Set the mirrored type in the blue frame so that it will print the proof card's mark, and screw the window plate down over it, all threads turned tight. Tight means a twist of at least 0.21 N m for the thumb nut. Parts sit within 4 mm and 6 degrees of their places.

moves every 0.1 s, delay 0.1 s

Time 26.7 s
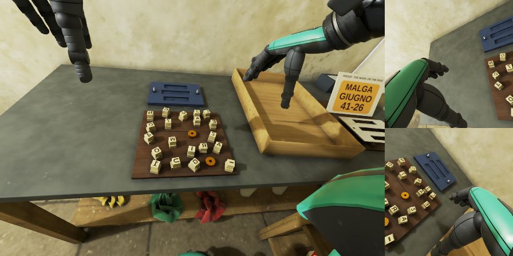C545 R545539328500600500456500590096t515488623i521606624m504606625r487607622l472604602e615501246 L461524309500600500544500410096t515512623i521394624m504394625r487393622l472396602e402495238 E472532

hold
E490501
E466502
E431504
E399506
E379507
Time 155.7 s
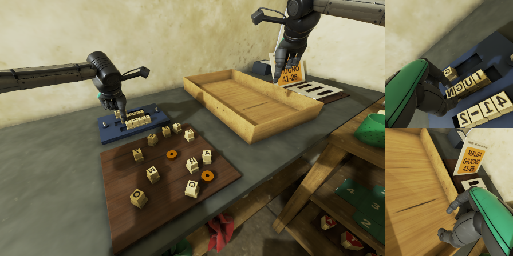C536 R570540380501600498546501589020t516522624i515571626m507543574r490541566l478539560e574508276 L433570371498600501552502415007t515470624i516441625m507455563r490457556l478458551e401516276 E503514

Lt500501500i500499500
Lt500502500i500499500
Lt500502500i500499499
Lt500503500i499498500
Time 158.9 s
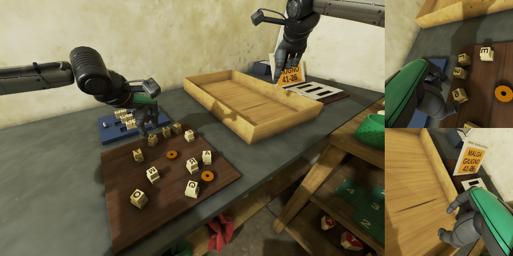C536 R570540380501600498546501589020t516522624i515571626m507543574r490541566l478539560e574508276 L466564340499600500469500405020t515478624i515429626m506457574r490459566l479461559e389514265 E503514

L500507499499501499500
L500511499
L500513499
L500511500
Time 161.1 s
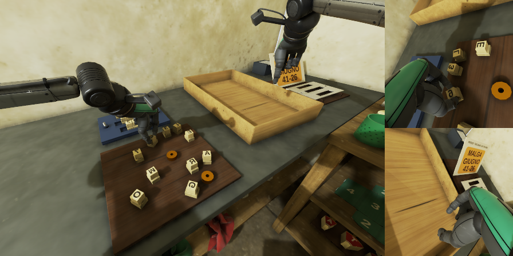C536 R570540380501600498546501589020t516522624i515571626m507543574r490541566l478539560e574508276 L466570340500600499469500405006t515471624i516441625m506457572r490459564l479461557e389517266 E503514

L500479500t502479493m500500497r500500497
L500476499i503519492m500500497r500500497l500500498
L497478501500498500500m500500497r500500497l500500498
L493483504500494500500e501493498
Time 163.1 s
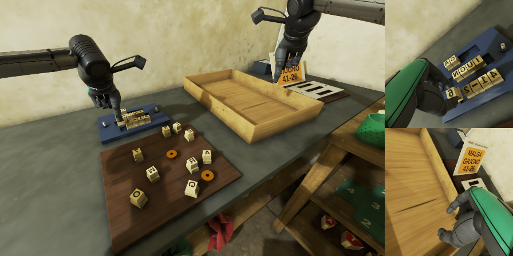C536 R570539380501600498546501589020t516522624i515571626m507543574r490541566l478539560e574508276 L436562358501600500552500414007t515470624i516441625m506455563r490458556l478459551e394511269 E503514

L498503502
L499508501499499502500
L500512500
L500513500
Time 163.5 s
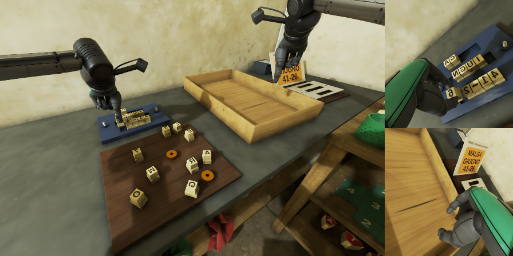C536 R570539380501600498546501589020t516522624i515571626m507543574r490541566l478539560e574508276 L436564358498600499553500415007t515470624i516441625m506455563r490458556l478459551e395511270 E503514

L500510500
L501506500
L502503501
hold
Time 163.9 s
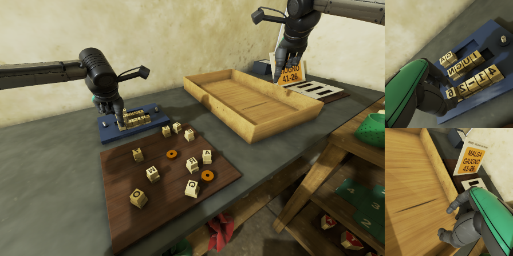C536 R570539380501600498546501589020t516522624i515571626m507543574r490541566l478539560e574508276 L436568358498600499553500415007t515470624i516441625m506455563r490458556l478459551e395513271 E503514

L501500500
L500502499
L500504499
L500505500t503479493i503518493m500500499r500499499
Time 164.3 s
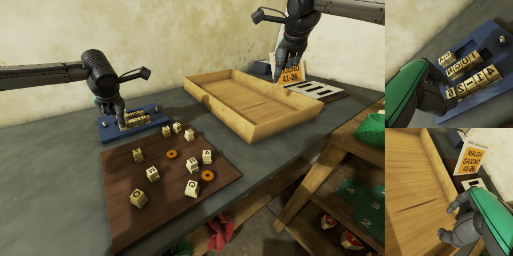C536 R570539380501600498546501589020t516522624i515571626m507543574r490541566l478539560e574508276 L436569358498600499553500415007t515470624i516441625m506455563r490458556l478459551e396513271 E503514

L500504500
hold
hold
hold
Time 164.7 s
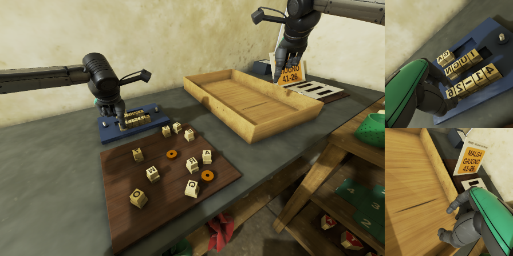C536 R570539380501600498546501589020t516522624i515571626m507543574r490541566l478539560e574508276 L436570359498600499553500415007t515470624i516441625m506455563r490457556l478459551e396514271 E503514

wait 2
Lt502489497i502510497
Lt500501500i500501500
Li500499500
Lt500502500i500499500
Lt500501500i500498500
Lt500502500i499497500
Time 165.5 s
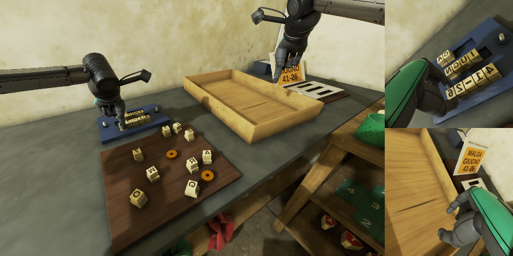C536 R570539380501600498546501589020t516522624i515571626m507543574r490541566l478539560e574508276 L436570359498600499553500415010t515472624i516439626m506455563r490457556l478459551e396514271 E503514

Lt500508500i499490499m500501504r500500503l500501502
Lt500506500r500501504l500502505
Lt501503500m500501508r500502507
Li500498500r500501504
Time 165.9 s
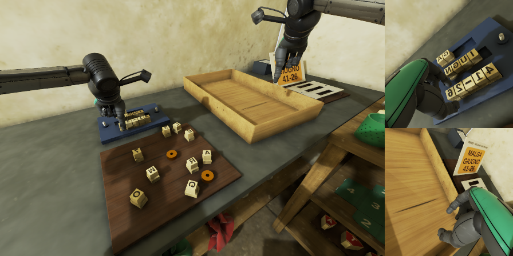C536 R570539380501600498546501589020t516522624i515571626m507543574r490541566l478539560e574508276 L436570358498600499553500415020t514478624i515430625m506456566r490458559l478460554e396514271 E503514

Lm500500506r500499504l501500502
Lm500501503r500500502l501500502
L500497500m500500502r500500502
L500495500m500499502l500500502
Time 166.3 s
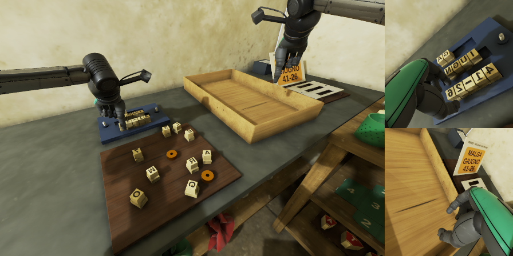C536 R570539380501600498546501589020t516522624i515571626m507543574r490541566l478539560e574508276 L436570359498600499553500415019t515478624i515429625m506457573r490459564l479461557e396514271 E503514

L500490500r500500502
L500484499
L502481497500499500500r500501501
L506484493500498500500r500501501l501500501e503491499
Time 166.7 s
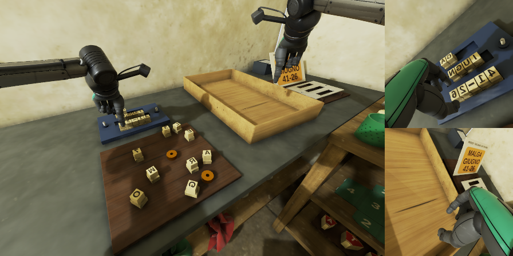C536 R570539380501600498546501589020t516522624i515571626m507543574r490541566l478539560e574508276 L436565358498600499553500415020t515478624i515429625m506456574r490459566l478461559e396513271 E503514

L513488487500496500500e504490499
L520490481500494500500e506489500
L528494472500491500500
L535494466500489500500
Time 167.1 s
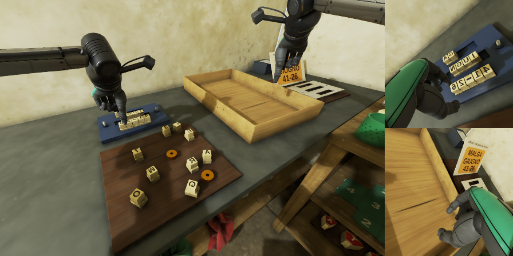C536 R570539380501600498546501589020t516522624i515571626m507543574r490541566l478539560e574508276 L442561352498600499558500419020t515478624i515429625m506456574r490460566l479461560e397509270 E503514

L541496459500487500500
L546497455500485500500
L548498453500484500500e529486512
L550499452500484500500e535481511
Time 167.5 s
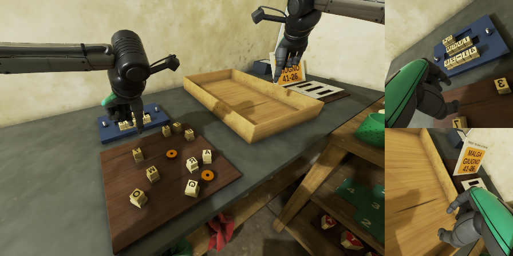C536 R570539380501600498546501589020t516522624i515571626m507543574r490541566l478539560e574508276 L459560336499600500573501431020t515478624i515429625m506456574r490460566l479461560e403506273 E503514

L550499452499484500500e541477509
L549500451499484499500e546474505
L547500453499485499500e546478503
L545501455500486500500e547480500
